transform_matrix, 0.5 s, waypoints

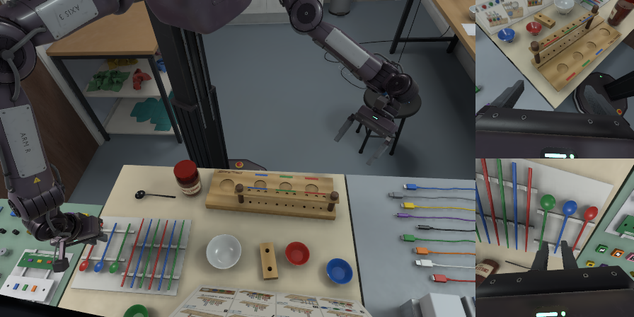R 55 -623 99, -9 20 -97, -67 -73 -9, 22. L 542 -8 158, -24 -66 -71, -94 34 0, 110. Base. Camera 623 -640 831, -41 49 -77, 82 57 -9
right matrix: 0.734 -0.673 -0.094 0.055 -0.647 -0.734 0.204 -0.623 -0.207 -0.089 -0.974 0.099; gripper: 0.022
left matrix: -0.241 -0.940 -0.242 0.542 -0.667 0.341 -0.662 -0.008 0.705 0.001 -0.709 0.158; gripper: 0.110
base: 0.000 0.000 0.000

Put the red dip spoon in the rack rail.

right matrix: 0.490 -0.863 -0.125 0.015 -0.833 -0.505 0.225 -0.673 -0.257 -0.006 -0.966 0.081
left matrix: -0.241 -0.940 -0.242 0.542 -0.667 0.341 -0.662 -0.008 0.705 0.002 -0.709 0.157
base: 0.000 0.000 0.001
